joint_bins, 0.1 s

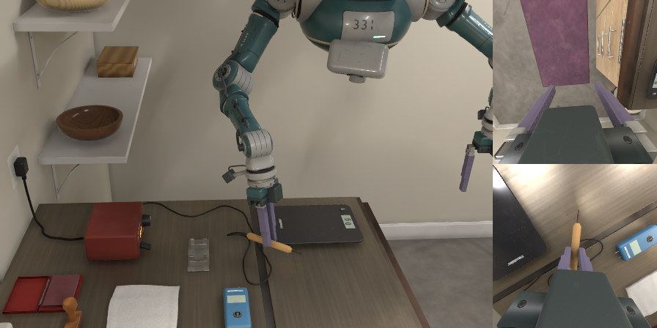R joints 28 34 -39 68 49 -64 -41, 385 -246 71, 19 14 -97, 81 -57 8, 15. L joints 31 53 -46 99 58 -87 34, 313 274 157, 0 0 -100, 0 -100 0, 80. Torso joints 816. Camera 1396 -388 818, -88 7 -48, 7 100 2

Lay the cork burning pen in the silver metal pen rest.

124 132 132 131 127 129 139 0 128 128 128 128 128 128 128 255 128
